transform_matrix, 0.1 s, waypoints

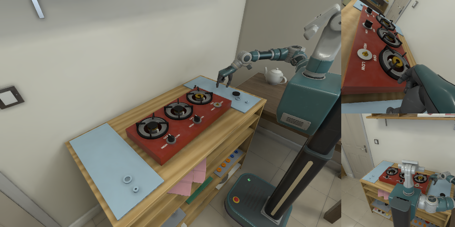R 499 -123 978, 8 12 -99, 54 83 14, 39, tips 15 10 124, 15 84 126, 6 43 74, -10 40 66, -21 39 60. Base. Camera 14 862 1558, 57 -55 -61, -72 -69 -4
matrix: -0.839 0.539 0.081 0.499 0.545 0.830 0.118 -0.123 -0.003 0.143 -0.990 0.978; gripper: 0.039; thumb: 0.015 0.010 0.124; index: 0.015 0.084 0.126; middle: 0.006 0.043 0.074; ring: -0.010 0.040 0.066; little: -0.021 0.039 0.060
base: 0.000 0.000 0.000

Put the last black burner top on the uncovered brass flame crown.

matrix: -0.922 0.386 0.031 0.475 0.388 0.919 0.073 -0.188 0.000 0.079 -0.997 0.957; middle: 0.006 0.044 0.073; little: -0.022 0.040 0.059
